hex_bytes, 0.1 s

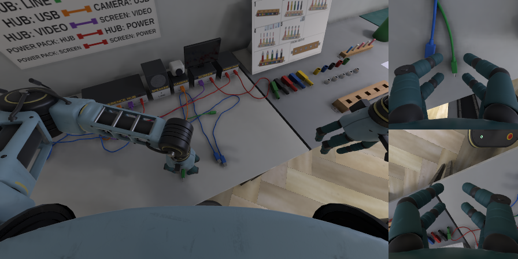R 369 381 172, 0 100 1, -100 0 0, 27, tips 18 -21 131, 19 21 131, -19 21 131, -19 -21 131. L -40 526 155, 0 100 0, 99 0 -12, 30, tips 19 23 131, 19 -23 131, -19 -24 131, -19 23 131. Base. Head 0 60. Camera 570, 0 87 50, 100 0 0

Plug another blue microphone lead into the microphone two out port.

800800800800800800C2D8008008008008008008008008008008008008058037D3800800800D008007EF7F38008247F380081F7F38007DC7F3800800800800800
